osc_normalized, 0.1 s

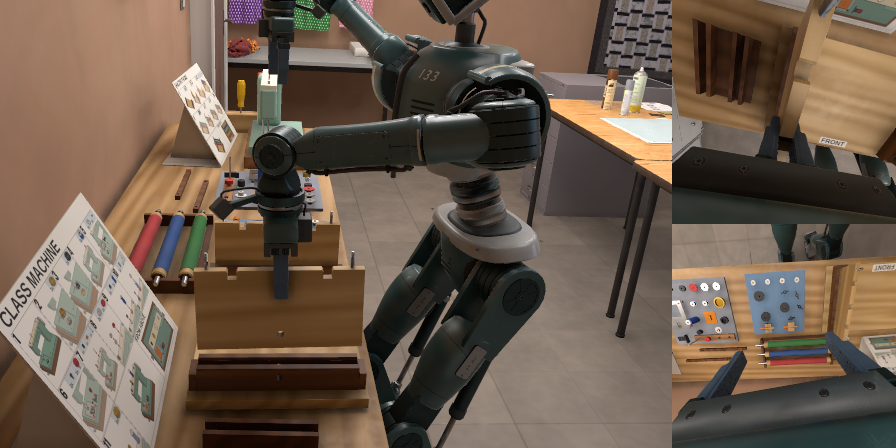R 360 -209 409, 0 0 -100, 0 100 0, 110. L 453 372 191, -3 2 -100, -17 -99 -2, 14. Base. Camera 625 1256 651, -25 -89 -37, -97 25 5

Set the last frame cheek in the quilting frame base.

[0.000, 0.000, 0.000, 0.000, 0.000, 0.000, -1.00, -0.003, -0.007, -0.021, 0.000, 0.000, 0.000, 1.00, 0.000, 0.000, 0.000]
